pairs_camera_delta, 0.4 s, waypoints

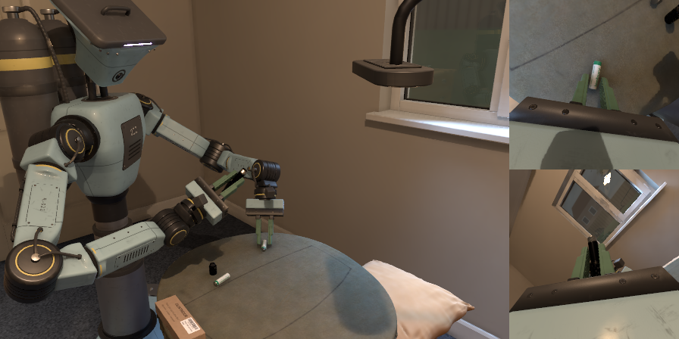R -47 24 1065, 74 -55 39, 66 69 -29, 17. L 29 211 1230, -2 98 -20, -99 0 10, 21. Camera 610, -3 -95 -32

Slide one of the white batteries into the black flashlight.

R: position x=-1 y=+0 z=+2 rotation rx=+0.5 ry=-0.5 rz=-0.1 grip=-17 | L: position x=+0 y=-3 z=-1 grip=-21
